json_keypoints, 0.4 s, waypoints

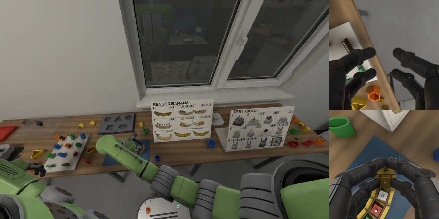R 447 126 66, 33 -43 -84, -80 -61 0, 0, tips 18 -5 146, 18 8 146, -18 16 147, -18 -13 147. L 292 601 142, 0 0 -100, -93 38 0, 24, tips 18 20 147, 18 -20 147, -18 -20 146, -18 20 147. Base. Camera 112 -5 750, 68 -7 -73, -10 -100 0
{"right": {"points": [407.6, 178.2, 167.1, 454.9, 132.1, 66.5, 438.9, 120.0, 66.5], "thumb": [18.4, -5.3, 146.2], "index": [18.4, 7.8, 146.1], "middle": [-18.4, 15.6, 146.6], "ring": [-18.4, -12.9, 146.9]}, "left": {"points": [292.5, 601.0, 261.9, 271.4, 609.1, 142.0, 312.5, 592.4, 141.9], "thumb": [18.5, 20.0, 147.1], "index": [18.4, -20.3, 146.8], "middle": [-18.4, -19.6, 146.3], "ring": [-18.4, 20.0, 146.7]}, "base": [0.0, 0.0, 0.000]}

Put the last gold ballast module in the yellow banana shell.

{"right": {"points": [408.4, 178.1, 148.5, 455.4, 131.6, 47.8, 439.0, 119.3, 47.9], "thumb": [18.4, -7.2, 145.2], "index": [18.4, 7.8, 145.2], "middle": [-18.4, 12.6, 144.6], "ring": [-18.4, -9.9, 144.9]}, "left": {"points": [292.5, 601.0, 261.8, 271.2, 609.3, 141.9, 312.6, 592.5, 141.7], "thumb": [18.5, 19.9, 147.1], "index": [18.4, -20.2, 146.8], "middle": [-18.4, -19.8, 146.2], "ring": [-18.4, 20.2, 146.7]}, "base": [0.1, 0.1, 0.000]}
